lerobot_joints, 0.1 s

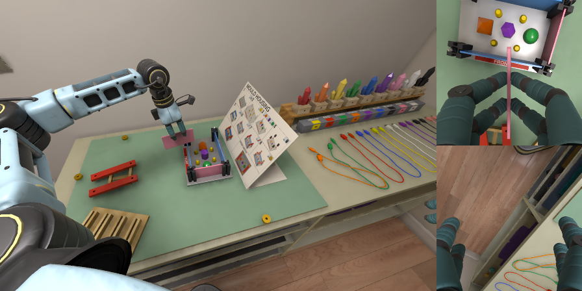R joints -24 119 30 108 116 -85 -46, 427 -339 276, 0 0 -100, 24 97 0, 112, tips 19 -66 131, 19 66 131, -19 66 131, -19 -66 131. L joints 93 76 -88 102 -87 86 -104, 471 372 198, 12 -9 -99, -63 -77 -1, 0, tips 19 6 130, 19 -7 130, -19 -7 130, -19 7 130. Torso joints 701. Base. Head 27 45. Camera 121 38 604, 63 32 -71, 45 -89 0
{"right_j1.pos": -24.3, "right_j2.pos": 118.9, "right_j3.pos": 30.1, "right_j4.pos": 107.6, "right_j5.pos": 115.9, "right_j6.pos": -84.7, "right_j7.pos": -46.2, "right_grip.pos": 100, "right_thumb_x.pos": 18.6, "right_thumb_y.pos": -65.9, "right_thumb_z.pos": 131.1, "right_index_x.pos": 18.6, "right_index_y.pos": 65.7, "right_index_z.pos": 131.2, "right_middle_x.pos": -18.6, "right_middle_y.pos": 65.7, "right_middle_z.pos": 131.2, "right_ring_x.pos": -18.6, "right_ring_y.pos": -65.7, "right_ring_z.pos": 131.2, "left_j1.pos": 92.6, "left_j2.pos": 76.5, "left_j3.pos": -88.3, "left_j4.pos": 102.0, "left_j5.pos": -86.9, "left_j6.pos": 86.0, "left_j7.pos": -103.6, "left_grip.pos": 0, "left_thumb_x.pos": 18.7, "left_thumb_y.pos": 6.3, "left_thumb_z.pos": 129.9, "left_index_x.pos": 18.6, "left_index_y.pos": -7.1, "left_index_z.pos": 130.5, "left_middle_x.pos": -18.6, "left_middle_y.pos": -7.0, "left_middle_z.pos": 130.3, "left_ring_x.pos": -18.6, "left_ring_y.pos": 6.5, "left_ring_z.pos": 130.3, "t1.pos": 700.8, "forward.pos": 0.0, "left.pos": 0.0, "turn_left.pos": 0.0, "pan.pos": 26.7, "tilt.pos": 45.0}

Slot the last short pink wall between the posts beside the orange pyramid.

{"right_j1.pos": -25.1, "right_j2.pos": 119.4, "right_j3.pos": 30.3, "right_j4.pos": 106.8, "right_j5.pos": 116.1, "right_j6.pos": -84.4, "right_j7.pos": -46.6, "right_grip.pos": 100, "right_thumb_x.pos": 18.6, "right_thumb_y.pos": -65.8, "right_thumb_z.pos": 131.2, "right_index_x.pos": 18.6, "right_index_y.pos": 65.7, "right_index_z.pos": 131.2, "right_middle_x.pos": -18.6, "right_middle_y.pos": 65.7, "right_middle_z.pos": 131.2, "right_ring_x.pos": -18.6, "right_ring_y.pos": -65.7, "right_ring_z.pos": 131.2, "left_j1.pos": 92.6, "left_j2.pos": 75.8, "left_j3.pos": -88.4, "left_j4.pos": 101.4, "left_j5.pos": -87.0, "left_j6.pos": 86.0, "left_j7.pos": -103.6, "left_grip.pos": 0, "left_thumb_x.pos": 18.7, "left_thumb_y.pos": -15.2, "left_thumb_z.pos": 116.4, "left_index_x.pos": 18.6, "left_index_y.pos": 27.5, "left_index_z.pos": 104.4, "left_middle_x.pos": -18.6, "left_middle_y.pos": 26.8, "left_middle_z.pos": 105.1, "left_ring_x.pos": -18.6, "left_ring_y.pos": -27.3, "left_ring_z.pos": 105.5, "t1.pos": 700.8, "forward.pos": -11.6, "left.pos": 15.5, "turn_left.pos": -3.5, "pan.pos": 26.7, "tilt.pos": 45.0}
